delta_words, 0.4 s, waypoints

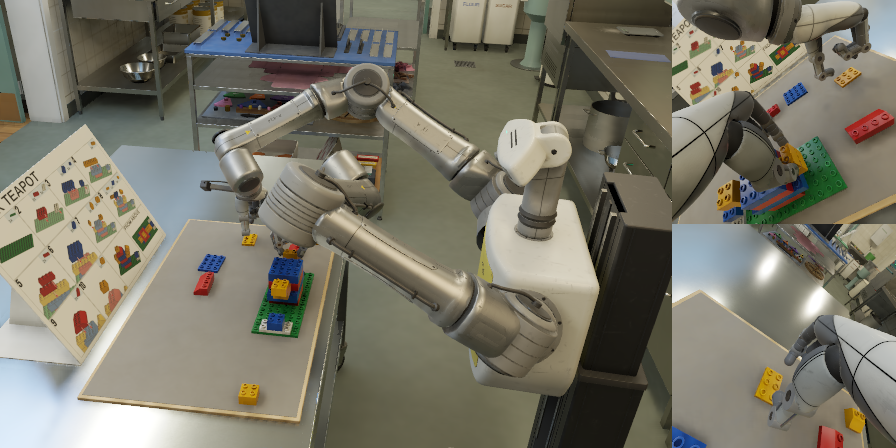R -188 808 1369, 0 100 0, 11 0 99, 24, tips 15 22 122, 17 77 123, 6 47 80, -11 44 71. L -74 759 1192, 0 100 0, 99 0 -11, 14, tips 15 -30 134, 16 -71 135, 7 -48 68, -11 -46 61. Base. Camera 1702, 2 50 87, 100 -3 0

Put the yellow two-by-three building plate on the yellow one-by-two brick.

R down 28 open 1t500500500i499502501m501499500r500499500 L down 6 tipaway 0 close 13t502471490i505529488m500500500r500501500 B500500500
